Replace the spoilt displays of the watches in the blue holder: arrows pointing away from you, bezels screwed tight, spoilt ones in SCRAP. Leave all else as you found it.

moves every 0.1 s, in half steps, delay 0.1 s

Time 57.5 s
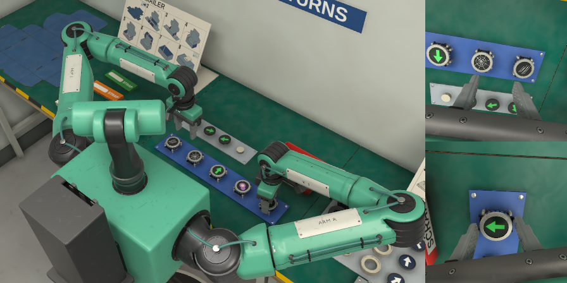C549 R535801448500600500455500410057e595721382 L472777502500600500424500565053e390719545

R499498499500406500500e500502500
R499498499500384500500
R499498499500380500500e501500499
R499498499500380500500
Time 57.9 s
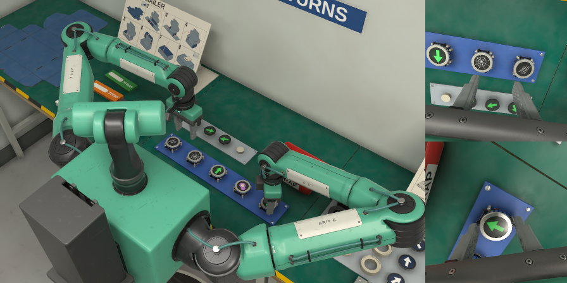C549 R535801448500600500520500402057e595721382 L472777502500600500424500565053e390719545

R499498499500380500500
R499498499500380500500e500502503
R500498500500380500500
R500498500501380501500e499502501
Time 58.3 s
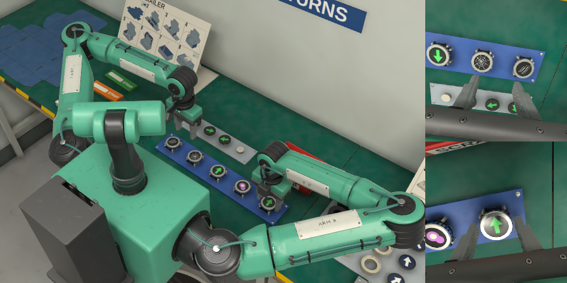C549 R535800448500600500588500452057e595721382 L472777502500600500424500565053e390719545

R499500499501380501500
R500498497500380500500e500500500
R499498499500378500500
R499498499500378500500e500498500
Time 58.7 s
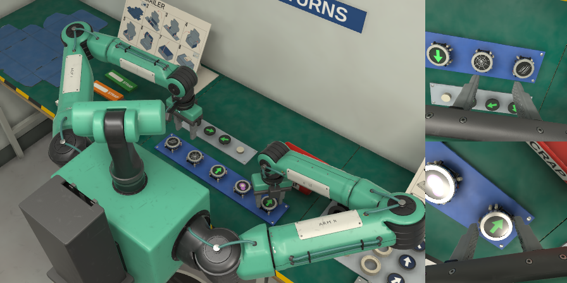C549 R535800448500600500593500537057e595722381 L472777502500600500424500565053e390719545

R499500499500380500500
R499498499500380500500
R499498499500380500500e501502501
R499498499501380501500
